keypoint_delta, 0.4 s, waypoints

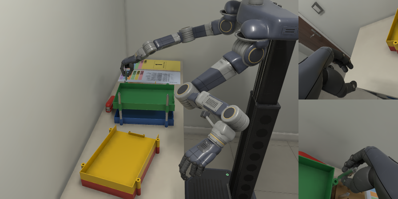R -142 667 1414, -17 98 5, -94 -17 30, 6, tips 15 36 124, 24 57 125, 6 56 125, -10 43 56, -22 42 51. L 140 647 592, -15 99 -9, 86 17 48, 28, tips 15 -25 124, 24 -68 125, 6 -69 125, -10 -40 66, -22 -39 60. Base. Camera 868, 0 52 86, 100 0 0

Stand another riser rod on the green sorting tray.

R501510501497500501508502497t500508498i499495498m500496498r500500500l500500500 L500500500t500500500i500500500m500500500l500500500 B500500500
